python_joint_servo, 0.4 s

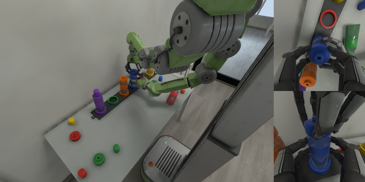R joints -31 -7 5 66 65 49 14, 549 -111 847, 96 -19 -21, -20 -98 0, 49, tips 18 -32 146, 18 32 146, -18 33 146, -18 -34 146. L joints -33 37 14 39 145 109 -162, 551 -111 907, 0 0 -100, -94 -33 0, 39, tips 18 27 146, 18 -28 146, -18 -28 146, -18 27 146. Torso joints 821. Base. Camera -4 535 1507, 45 -57 -69, -77 -64 2
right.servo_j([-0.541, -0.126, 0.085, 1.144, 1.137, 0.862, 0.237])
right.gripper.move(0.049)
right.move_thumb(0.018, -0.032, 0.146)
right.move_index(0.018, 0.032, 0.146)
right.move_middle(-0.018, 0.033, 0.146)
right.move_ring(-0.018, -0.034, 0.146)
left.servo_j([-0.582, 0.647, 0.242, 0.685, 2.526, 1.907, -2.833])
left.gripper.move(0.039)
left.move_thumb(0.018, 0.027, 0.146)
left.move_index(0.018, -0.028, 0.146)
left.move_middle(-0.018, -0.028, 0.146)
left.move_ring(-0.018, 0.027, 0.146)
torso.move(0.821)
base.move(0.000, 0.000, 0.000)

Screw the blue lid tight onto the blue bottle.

right.servo_j([-0.540, -0.128, 0.085, 1.147, 1.137, 0.860, 0.237])
right.gripper.move(0.034)
right.move_thumb(0.018, -0.006, 0.137)
right.move_index(0.018, -0.007, 0.130)
right.move_middle(-0.018, -0.007, 0.130)
right.move_ring(-0.018, 0.007, 0.131)
left.servo_j([-0.584, 0.646, 0.243, 0.686, 2.522, 1.910, -2.827])
left.gripper.move(0.046)
left.move_thumb(0.018, 0.031, 0.146)
left.move_index(0.018, -0.032, 0.147)
left.move_middle(-0.018, -0.032, 0.146)
left.move_ring(-0.018, 0.031, 0.146)
